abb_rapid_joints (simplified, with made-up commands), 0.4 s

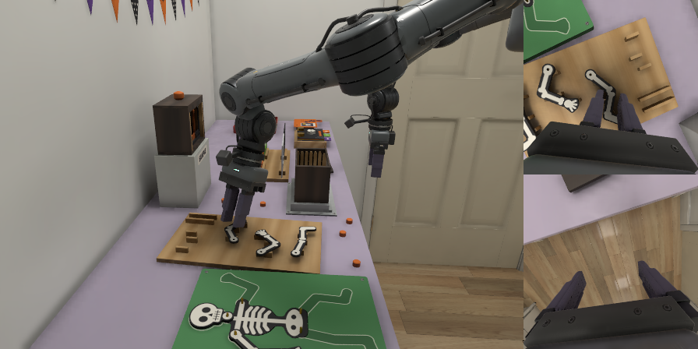R joints 71 4 -108 82 -68 -16 -47, 390 27 23, 0 1 -100, 57 -82 -1, 94. L joints 32 62 -46 77 -76 -41 6, 418 573 43, -2 35 -94, 100 6 0, 27. Torso joints 574. Base. Camera -149 1039 441, 66 -65 -37, -70 -71 -1
T_ROB_R: MoveAbsJ [70.8,3.7,-108.1,82.1,-67.5,-16.4,-46.8], v10, fine, tool0;
T_ROB_R: g_MoveTo 94.0;
T_ROB_L: MoveAbsJ [31.9,61.7,-46.0,76.7,-76.2,-41.3,6.4], v10, fine, tool0;
T_ROB_L: g_MoveTo 27.3;
Set_torso [574.3];
Set_base [0.0,0.0,0.0];

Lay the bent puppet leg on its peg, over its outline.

T_ROB_L: MoveAbsJ [31.8,61.5,-46.1,76.2,-75.6,-41.4,6.0], v10, fine, tool0;
T_ROB_L: g_MoveTo 0.3;
